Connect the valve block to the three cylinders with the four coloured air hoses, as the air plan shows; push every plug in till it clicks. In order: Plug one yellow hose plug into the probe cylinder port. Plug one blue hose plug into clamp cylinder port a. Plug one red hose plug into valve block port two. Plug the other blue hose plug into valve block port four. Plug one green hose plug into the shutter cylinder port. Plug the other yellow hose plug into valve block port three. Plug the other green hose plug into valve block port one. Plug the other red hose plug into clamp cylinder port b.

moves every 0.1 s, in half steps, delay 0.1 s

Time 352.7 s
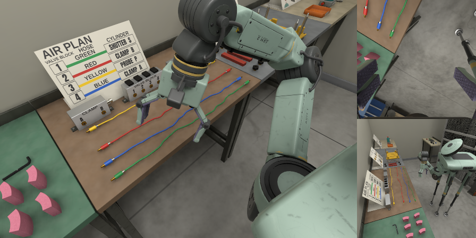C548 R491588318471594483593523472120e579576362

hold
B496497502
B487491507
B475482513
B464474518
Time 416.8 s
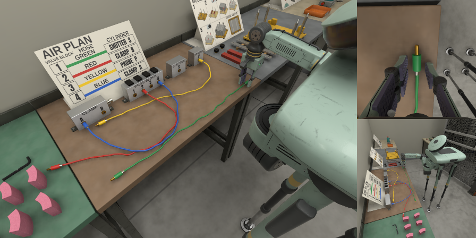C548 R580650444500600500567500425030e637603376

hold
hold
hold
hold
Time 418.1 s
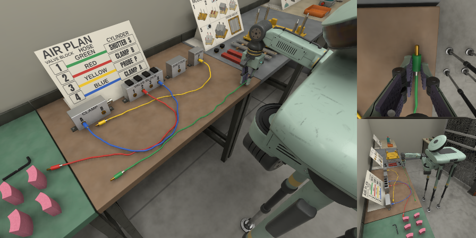C548 R580645444500600500567500426013e636599375

R483426504512484495500e490464499
R471440506521476492500e490468499
R461458508526474488500e490472499
R458472508526476488500e492478501
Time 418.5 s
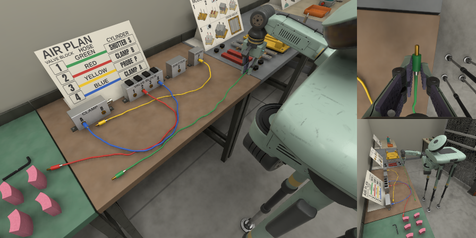C548 R575631445505599512577505436013e634592375

R458482508525476487500
R457490510526476486500
R458494508526476486500
R459496507524476484500
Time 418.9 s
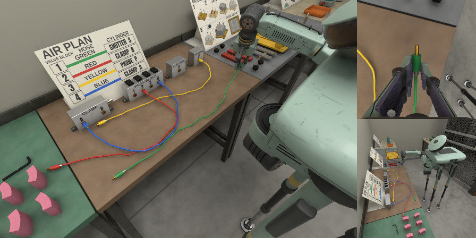C548 R566627447511594533587507452013e631589377

R459498507524476481500
R458500508523476480500e479476511
R458498508518476479500e477486520
R457498507517476478500e471506536
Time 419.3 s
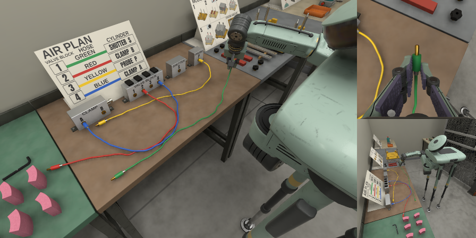C548 R557627449516585551595500469013e627585380

R455500509514476475500e468504539
R452500509510476474500
R448498508504474471500
R448498508498474472500e452492540
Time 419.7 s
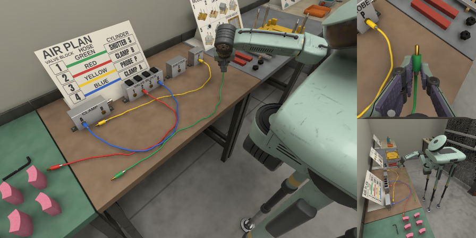C548 R547627451521576561598484486013e619583388

R451500507490474475500e452510546
R449502506486476477500e450506541
R449500506482476479500e446492535
R451500505477476480500e445488529
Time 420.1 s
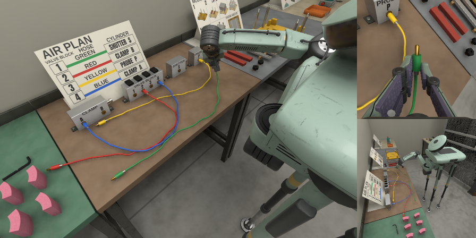C548 R536627452524577559594465506013e608583397

R452500506475478483500
R452502506474480485500
R452502506471480488500
R451500505471478488500
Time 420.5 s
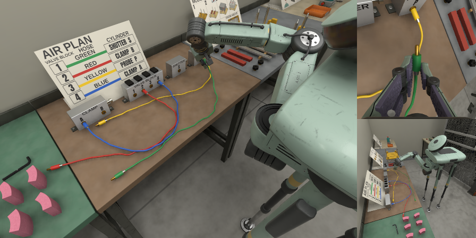C548 R526627454526584547586457529013e596583403

R449504506472478489500
R447510506471478491500e436494518
R441522507473476492500e433498518
R438534507475476492500e432514523
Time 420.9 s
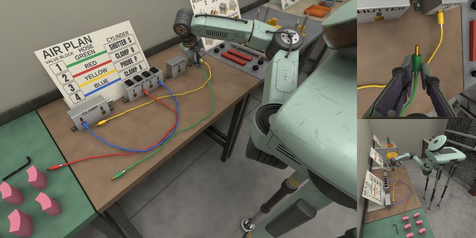C548 R514629455526591532576460552013e582583408

R455558506484484494500e453532523
R478574504494490498500e483536517
R493564502
R498542499
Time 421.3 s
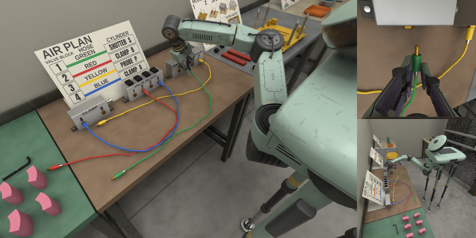C548 R506641456527593525567463564013e575590412

R500520500
hold
R501500498
hold
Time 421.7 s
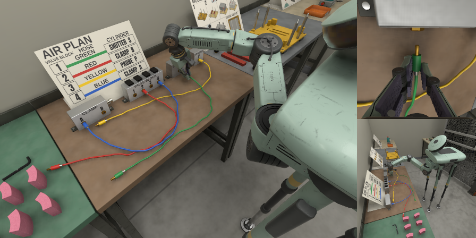C548 R506645456527593525568463564013e576591412

R499500502
R492500509498500499500
R485498514497498497500
R484498515
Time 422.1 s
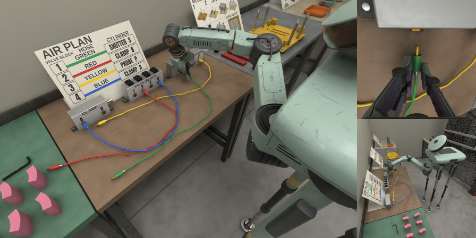C548 R505645457527593525567463564013e573592413

R487500515
R488500514
R487498515502500501500
R485498514503500503500
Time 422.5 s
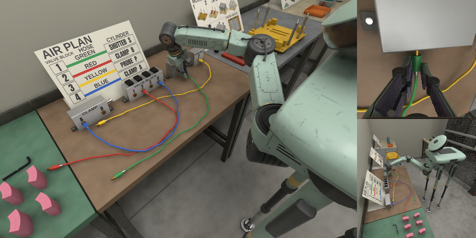C548 R502645460527593524567463565013e569592413

R485500514
R483498517505498504500
R484498515
R484498515
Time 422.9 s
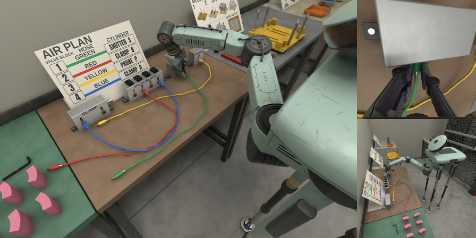C548 R500645462527593524567464565013e567593414

R485498511505498504500e494492498
hold
hold
hold
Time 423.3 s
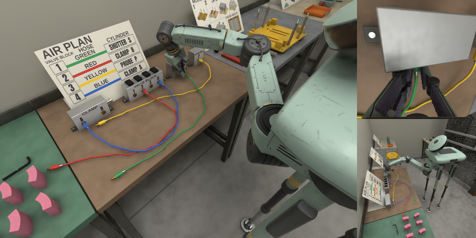C548 R500645463527593525567463565013e567592414

R492498506503500503500
R497498503502500501500
R500500500500500500500
R503500497498500499500
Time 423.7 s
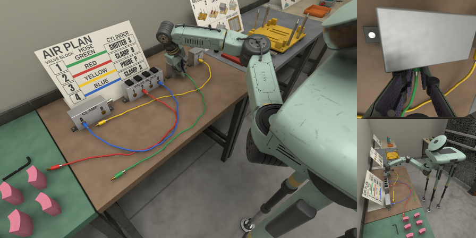C548 R500645463527593525567463565013e567592414

R503500497
hold
hold
R503500497498500499511
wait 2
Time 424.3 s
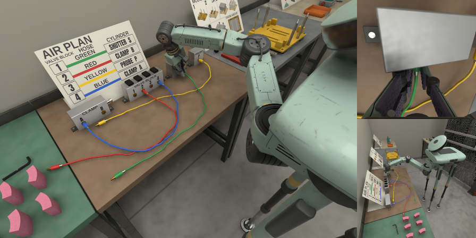C548 R500645463528593524566463565016e567592414

hold
hold
hold
R497492497
R493480496
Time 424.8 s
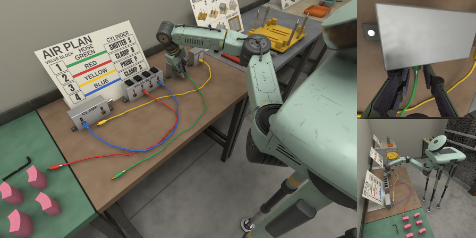C548 R500645462528593524566463565024e567592413

R484460491
R478438483499496502500
R464428468499490507500e489464488
R449434452501480514500e499468489
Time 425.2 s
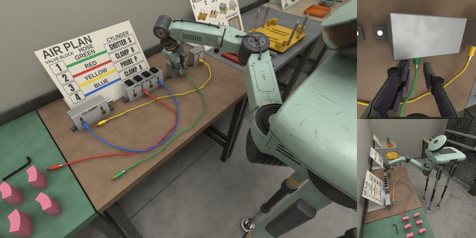C548 R497637461527593524566464566024e564589413

R441456443501474520496e512482492
R440476442503472524500
R444490445504472525500
R449498449506472524500
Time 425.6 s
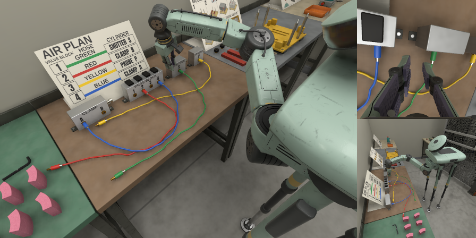C548 R484626448507595530557472577020e567585411

R450500451507470522500e524512503
R452500452509470524500
R452500452510472522500
R450500451511470521500
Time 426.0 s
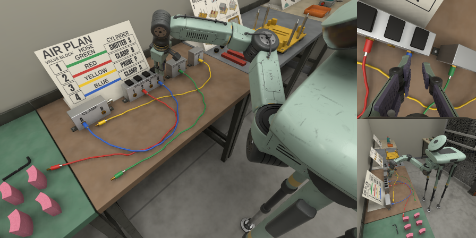C548 R473626437483592535543475587020e572589412

R449500449511468518500e506516505
R446500447514468515500e497508503
R442500441513466509500e480506504
R441500437511466502500e465502504
